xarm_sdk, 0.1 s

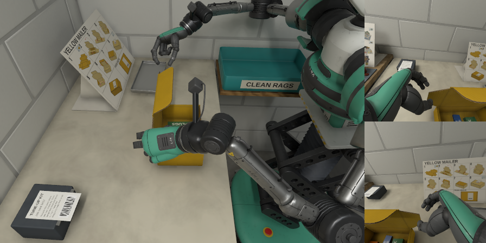R 589 -155 219, 14 65 -75, 98 -20 1, 32, tips 15 23 124, 23 70 125, 6 70 126, -10 40 66, -22 39 59. L 575 210 207, 20 -64 -74, -95 -30 1, 32, tips 15 -23 125, 24 -70 126, 6 -70 125, -10 -41 66, -21 -39 59. Base. Camera 493 626 670, 2 -72 -69, -100 -4 2
right.set_servo_cartesian([588.5, -155.0, 218.8, 179.5, -41.4, 78.6])
right.set_gripper_position(283)
right.move_thumb(15.2, 23.1, 124.5)
right.move_index(23.2, 69.9, 125.5)
right.move_middle(5.8, 70.1, 125.9)
right.move_ring(-9.8, 40.1, 66.0)
right.move_little(-21.6, 39.2, 59.2)
left.set_servo_cartesian([575.4, 209.6, 206.6, 179.6, -42.0, -72.2])
left.set_gripper_position(281)
left.move_thumb(14.6, -23.4, 124.5)
left.move_index(23.7, -70.3, 125.6)
left.move_middle(5.9, -70.1, 124.9)
left.move_ring(-9.7, -40.8, 65.6)
left.move_little(-21.1, -39.4, 59.2)
base.move(0.0, 0.0, 0.0)

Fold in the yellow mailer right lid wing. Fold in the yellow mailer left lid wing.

right.set_servo_cartesian([595.0, -138.1, 208.0, 180.0, -41.5, 77.7])
right.set_gripper_position(287)
right.move_thumb(15.4, 23.2, 124.5)
right.move_index(23.2, 69.3, 125.5)
right.move_middle(5.7, 69.9, 125.9)
right.move_ring(-9.8, 40.1, 66.1)
right.move_little(-21.4, 39.2, 59.3)
left.set_servo_cartesian([575.5, 210.3, 206.2, 179.6, -42.0, -72.2])
left.set_gripper_position(286)
left.move_thumb(14.7, -23.4, 124.5)
left.move_index(23.1, -70.5, 125.8)
left.move_little(-21.8, -39.5, 58.8)
